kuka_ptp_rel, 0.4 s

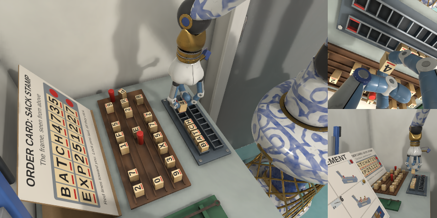R joints -21 25 -58 127 34 42 -145, 376 -176 94, 4 -1 -100, 10 100 -1, 29, tips 0 29 102, 17 9 146, -17 10 146. Torso joints 550. Base. Camera 627 233 568, -29 -62 -73, -91 42 1

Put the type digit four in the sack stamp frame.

PTP_REL {A1 1.03, A2 0.09, A3 2.15, A4 2.30, A5 1.37, A6 -2.82, A7 -2.15}
GRIP(13.9)
